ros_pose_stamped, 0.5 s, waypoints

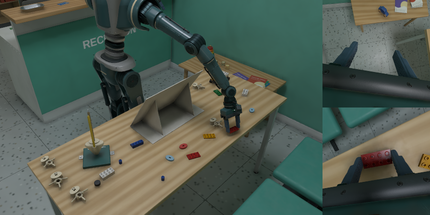R 178 -768 34, -9 -36 -93, -98 22 1, 63. L 618 260 369, 49 -20 -85, -37 -93 1, 78. Base. Camera -882 -1321 1006, 55 58 -59, 73 -69 0
right_pose: {position: {x: 0.1782, y: -0.7678, z: 0.0344}, orientation: {x: 0.615, y: -0.766, z: 0.117, w: 0.149}}
right_gripper: {position: 0.0627}
left_pose: {position: {x: 0.6184, y: 0.2599, z: 0.3687}, orientation: {x: 0.944, y: -0.179, z: 0.270, w: 0.054}}
left_gripper: {position: 0.0784}
base: {forward: 0.0000, left: 0.0000, turn_left: 0.000}

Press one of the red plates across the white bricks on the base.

right_pose: {position: {x: 0.2498, y: -0.7300, z: 0.0950}, orientation: {x: 0.738, y: -0.648, z: 0.137, w: 0.125}}
right_gripper: {position: 0.0527}
left_pose: {position: {x: 0.6182, y: 0.2600, z: 0.3690}, orientation: {x: 0.944, y: -0.179, z: 0.271, w: 0.054}}
base: {forward: 0.0001, left: 0.0000, turn_left: 0.000}
